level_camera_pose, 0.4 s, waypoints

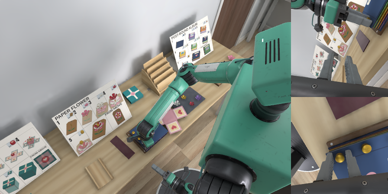R 15 1209 528, 0 100 1, -53 -1 85, 25. L 64 1149 375, -79 3 61, 12 99 10, 23. Base. Camera 2068, 1 81 59, 100 -1 0
R504802382500600501447499585025 L516787344421503561512599510023 B500500500

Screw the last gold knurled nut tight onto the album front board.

R504802382500600501401500516025
